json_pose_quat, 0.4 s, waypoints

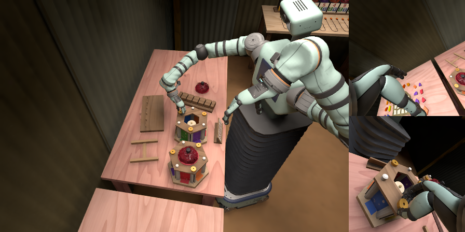R 471 -162 1022, -1 0 -100, -37 93 0, 19, tips 12 24 104, 20 56 105, 6 55 105. L 422 342 1529, 0 0 -100, -100 0 0, 81, tips 13 10 103, 18 -89 104, 3 -90 105. Base. Camera 685 683 1987, -13 -64 -76, -97 24 -3
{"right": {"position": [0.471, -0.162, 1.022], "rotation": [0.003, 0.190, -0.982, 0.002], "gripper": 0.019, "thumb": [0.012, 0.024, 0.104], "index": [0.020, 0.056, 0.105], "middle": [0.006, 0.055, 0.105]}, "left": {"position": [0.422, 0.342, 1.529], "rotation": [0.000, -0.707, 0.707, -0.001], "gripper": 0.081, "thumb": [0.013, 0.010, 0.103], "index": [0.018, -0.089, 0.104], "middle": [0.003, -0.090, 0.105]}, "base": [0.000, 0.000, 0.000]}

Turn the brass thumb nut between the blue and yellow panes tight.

{"right": {"position": [0.470, -0.162, 1.023], "rotation": [0.002, -0.140, -0.990, 0.001], "gripper": 0.004, "thumb": [0.014, 0.035, 0.102], "index": [0.019, 0.052, 0.104], "middle": [0.005, 0.050, 0.104]}, "left": {"position": [0.421, 0.342, 1.529]}}
